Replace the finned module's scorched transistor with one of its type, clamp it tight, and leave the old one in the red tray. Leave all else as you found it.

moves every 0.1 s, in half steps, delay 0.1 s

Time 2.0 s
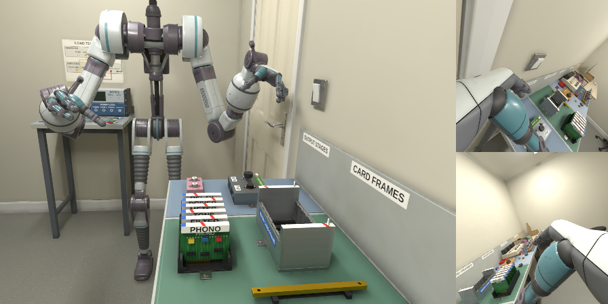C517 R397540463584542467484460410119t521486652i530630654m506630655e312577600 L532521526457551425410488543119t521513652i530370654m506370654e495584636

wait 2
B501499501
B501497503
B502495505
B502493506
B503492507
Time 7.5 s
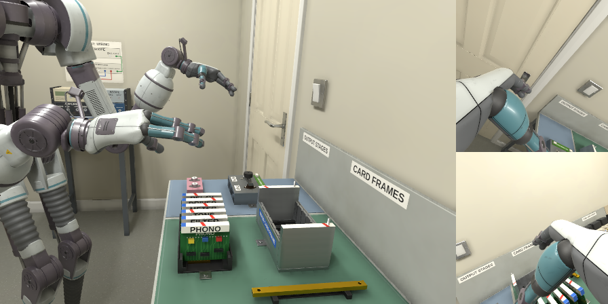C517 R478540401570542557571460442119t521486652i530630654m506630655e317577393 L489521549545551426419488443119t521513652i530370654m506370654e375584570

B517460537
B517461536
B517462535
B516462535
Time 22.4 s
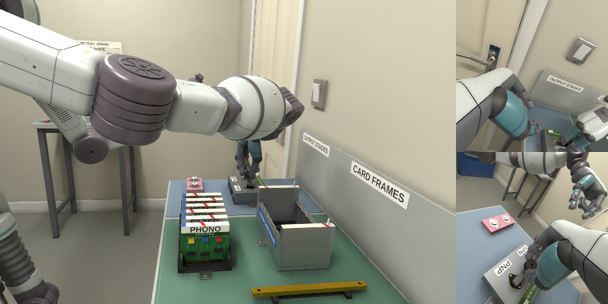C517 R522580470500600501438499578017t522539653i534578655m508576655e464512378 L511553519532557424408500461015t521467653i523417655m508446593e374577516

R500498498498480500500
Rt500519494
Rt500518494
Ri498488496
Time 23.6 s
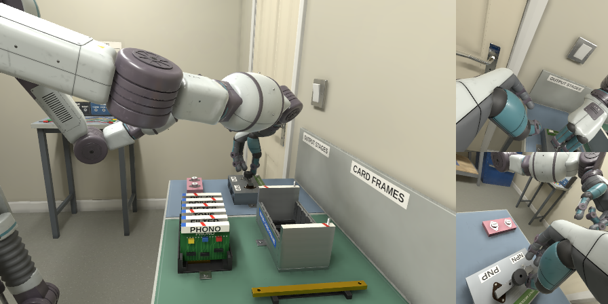C517 R518580481500600499438501579025t517534653i534581655m508578655e463512381 L511553519532557424408500461015t521467653i523417655m508446593e374577516

R478500489502520500500t507499500
R483504481502520500500t506496501
R491504476502520500500t504494501
R501502474500518500500t502493502
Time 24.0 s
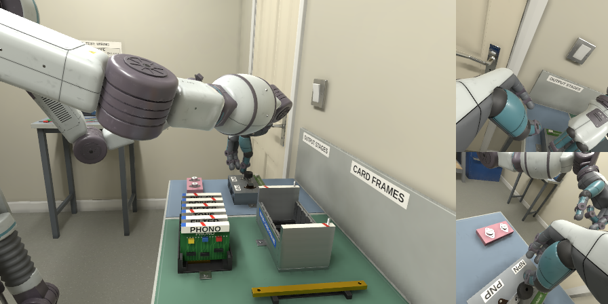C517 R514579479500600499449501586025t525538652i534584655m509583655e463515370 L511553519532557424408500461015t521467653i523417655m508446593e374577516

R511502474500518500500t499492502i500499500e500500460
R521502479500518500500t496492502e501496470
R529502485502520500500t494493501e501496482
R534502496502518500500t493494501e500498496
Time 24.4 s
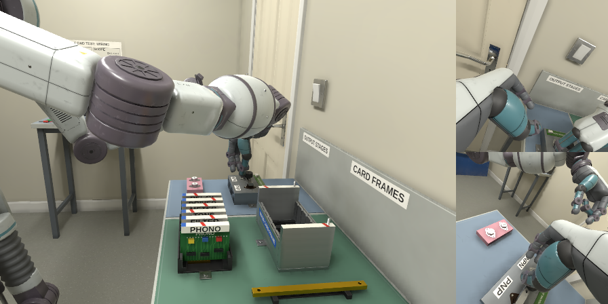C517 R516579474500600499460501592030t528532654i534583655m509583655e463515364 L511553519532557424408500461015t521467653i523417655m508446593e374577516

R536500506500518500500t491496500
R531504517500518500500t491501499
R523502527500518500500t493504499
R515498531502518498500t496507499
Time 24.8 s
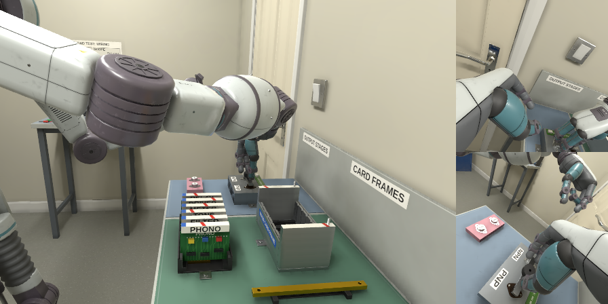C517 R522580474499600499472501596039t520524654i534583655m509583655e463514366 L511553518532557424408500461015t521467653i523417655m508446593e374577516

R503498532502518498500t498508499
R493500530500518498500t501509499
R483500525500518500500t504509499
R477500517500518500500t506509499
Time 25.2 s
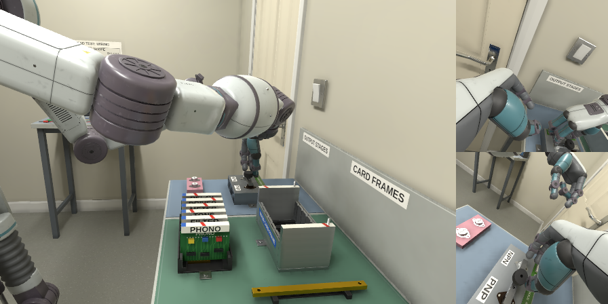C517 R523579480500600499485501599032t513530653i534583655m509583655e463514367 L511553519532557424408500461015t521467653i523417655m508446593e374576516

R474502507500520500500t509506499
R472502495500520500500t510502500
R479502483502520500500t509497501e498498450
R487502475502520500500t506494502
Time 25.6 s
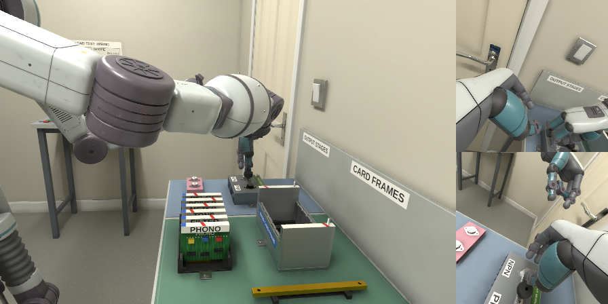C517 R519579481499600499496501600023t522540651i534583655m509583655e463514361 L511553519532557424408500461015t521467653i523417655m508446593e374577516

R499500470502518500500t502493502
R507502470502518500500t499491502
R517502475500518500500t496491502
R527502479500518500500t494492501
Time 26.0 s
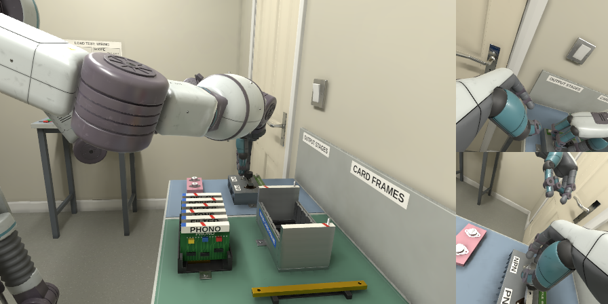C517 R519579475499600499510501600028t529534653i534583655m509583655e463514353 L511553519532557424408500461015t521467653i523417655m508446593e374577516

R535500488500518500500t492493501
R538502498500518498500t489498500
R534500511500518498500t490502499
R525500521502518498500t493506499
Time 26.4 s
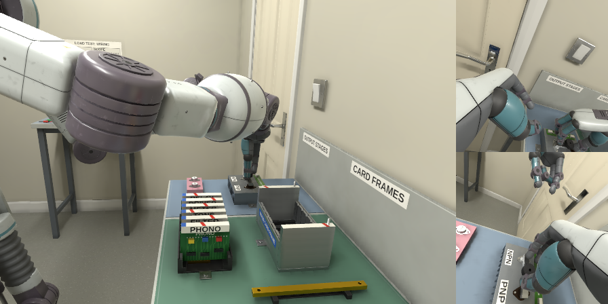C517 R525579473499600499521501598038t522524654i534583655m509583655e463513353 L511553518532557424408500461015t521467653i523417655m508446593e374576516

R515500527502518500500t497506499
R507500528500518500500t500507499
R497500526500518498500t503506499
R487500525500518498500t505506499e504492504
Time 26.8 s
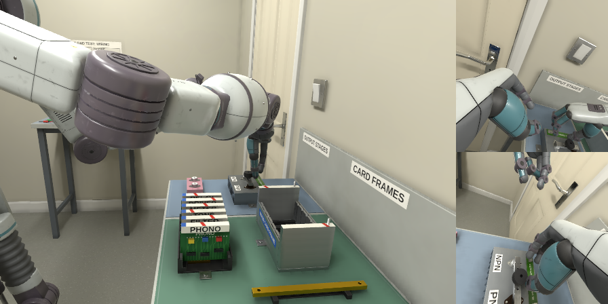C517 R528579478499600499534501594033t514530653i534583655m509583655e464512357 L511553519532557424408500461015t521467653i523417655m508446593e374576516

R477500519500518500500t507505500
R471500513502518500500t510503501
R470502499502520500500t510498502
R473504485500520500500t509493502
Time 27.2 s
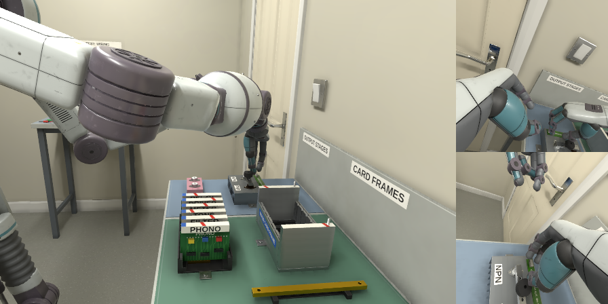C517 R525579481499600500543501590021t519541651i534583655m509583655e464511356 L511553519532557424408500461015t521467653i523417655m508446593e374577516

R481504475500520500500t506490502
R491502468502518498500t502488502
R498502460502518498500t497488502e494500458
R498502450500518500500t494490501e492498452
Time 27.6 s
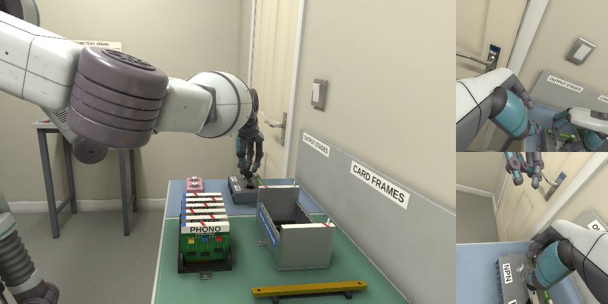C517 R521579477500600500555500584028t530535653i534583655m509583655e463512349 L511553519532557424408500461015t521467653i523417655m508446593e374577516

R498502460500514500500t492493501e494498462
R497502480t494499500
Rt497504500
Rt499506499
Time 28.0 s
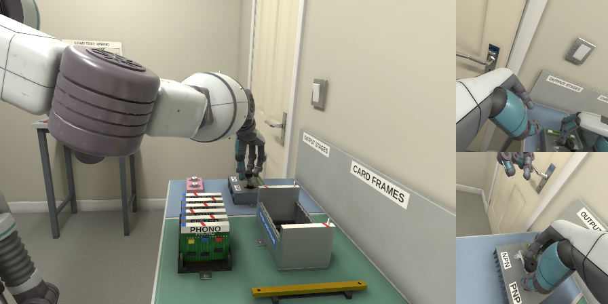C517 R521580470500600500561500579036t522527654i534583655m509583655e462512344 L511553518532557424408500461015t521467653i523417655m508446593e374577516

hold
hold
R520500507500510500500
R539498514500518500500
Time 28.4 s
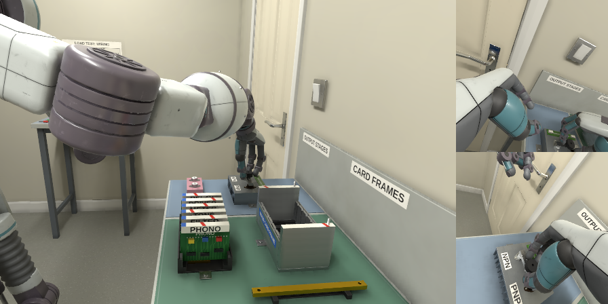C517 R521579470500600500561500579030t522532653i534583655m509583655e462512345 L511553519532557424408500461015t521467653i523417655m508446593e374577516

R545498516500524500500
R537500514500524500500
R529502515500526500500t502509499
R519500521500526498500t503511499
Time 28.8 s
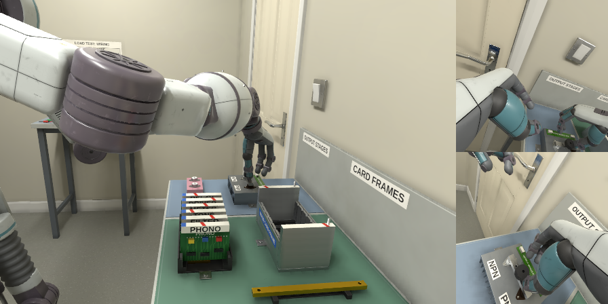C517 R529579472499600500573501568037t518526654i534583655m509583655e463513351 L511553518532557424408500461015t521467653i523417655m508446593e374577516

R507498526500526498500t505511499
R497498528500526498500t506508499
R487500523500526498500t507504500e501504526
R481502515500526498500t507499501
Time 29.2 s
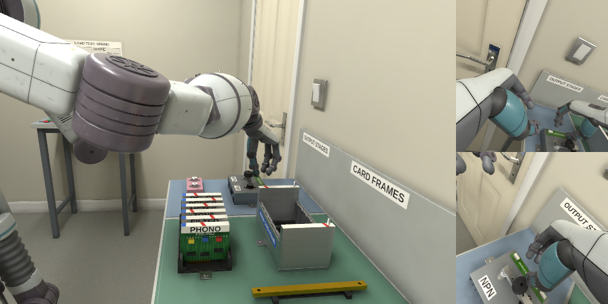C517 R531579477499600500585501552022t521540652i534583655m509583655e463514357 L511553519532557424408500461015t521467653i523417655m508446593e374577516

R478500505500524498500t504496501
R474502497500524500500t502494501
R479500485498524500500t499493501
R481502477498526500500t497492501
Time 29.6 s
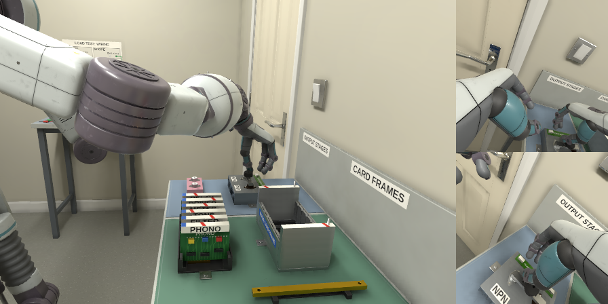C517 R527579477500600501592500539024t527539652i534583655m509583655e462516358 L511553519532557424408500461015t521467653i523417655m508446593e374577516

R487502469498526500500t494491501
R496502464498524500500t492492501
R508502460498524500500t490494501
R518502463500524500500t489499500e500498492
